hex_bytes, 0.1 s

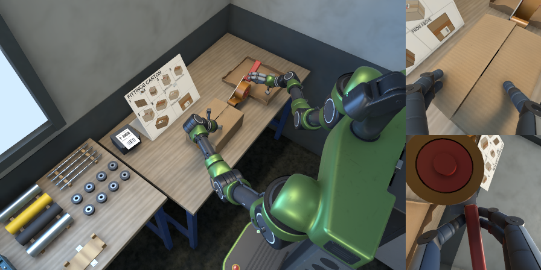R 280 1200 1258, -96 2 27, -14 -89 -43, 16, tips 0 -19 144, 12 14 145, -12 14 146. L 34 1232 932, 0 79 61, 99 7 -9, 109, tips 0 64 145, 12 -61 147, -12 -63 146. Base. Camera 1368, 0 82 58, 100 -1 0

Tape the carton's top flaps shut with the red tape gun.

83881F81C800800800FDA800800800800800800800800800800800800800800800413800800800800800800800800800800800800
